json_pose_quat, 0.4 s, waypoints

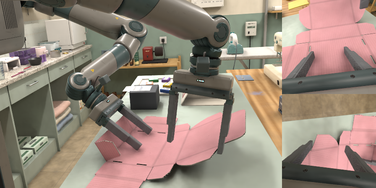R 715 -142 88, -13 -10 -99, -98 18 11, 110. L 543 14 19, 79 -6 -61, -8 -100 0, 100. Base. Camera 762 -779 406, -25 92 -29, 97 24 -7
{"right": {"position": [0.715, -0.142, 0.088], "rotation": [0.083, 0.639, -0.764, -0.001], "gripper": 0.110}, "left": {"position": [0.543, 0.014, 0.019], "rotation": [0.017, 0.898, -0.034, 0.439], "gripper": 0.100}, "base": [0.000, 0.000, 0.000]}

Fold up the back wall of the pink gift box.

{"right": {"position": [0.670, -0.144, 0.146], "rotation": [0.046, 0.678, -0.733, -0.030], "gripper": 0.109}, "left": {"position": [0.543, 0.016, 0.006], "rotation": [0.013, 0.907, -0.034, 0.420]}, "base": [0.000, 0.000, 0.001]}
